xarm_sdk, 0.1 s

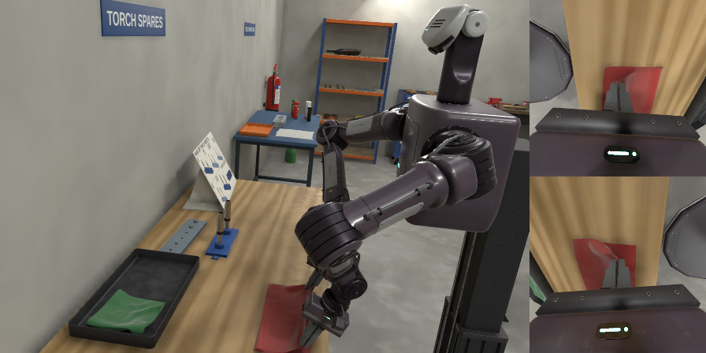R 324 -135 36, 42 0 -91, -91 2 -42, 3. L 325 118 34, 42 0 -91, 91 -2 42, 3. Base. Camera 354 1048 775, 11 -94 -32, -99 -14 7
right.set_servo_cartesian([323.7, -134.8, 36.2, -155.0, 0.6, -90.7])
right.set_gripper_position(21)
left.set_servo_cartesian([325.1, 117.9, 33.6, 155.1, -0.3, 89.1])
left.set_gripper_position(21)
base.move(0.0, 0.0, 0.0)

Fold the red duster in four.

right.set_servo_cartesian([317.9, -136.0, 24.6, -154.9, 0.4, -90.7])
right.set_gripper_position(0)
left.set_servo_cartesian([320.7, 119.8, 23.0, 154.9, -0.5, 89.3])
left.set_gripper_position(39)
base.move(0.1, -0.1, 0.0)
